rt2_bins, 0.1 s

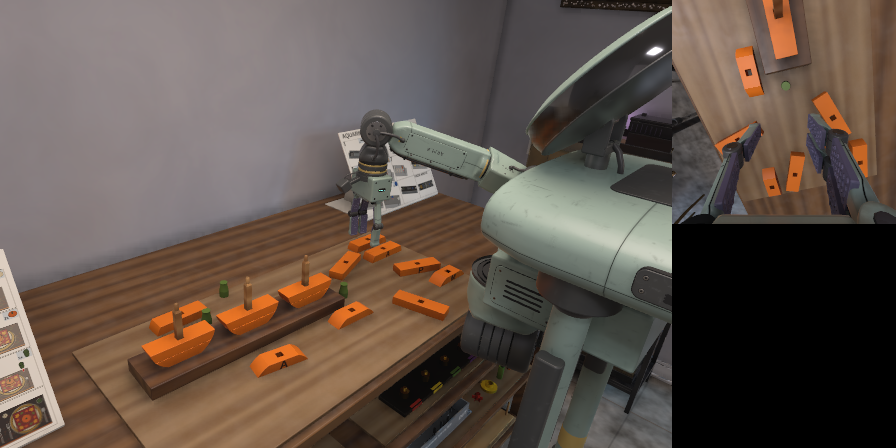R 627 -113 171, 0 0 -100, 97 -26 0, 58. Base. Camera -35 686 654, 63 -66 -41, -71 -71 6

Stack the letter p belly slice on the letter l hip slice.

0 126 106 123 129 128 125 131 128 128 128
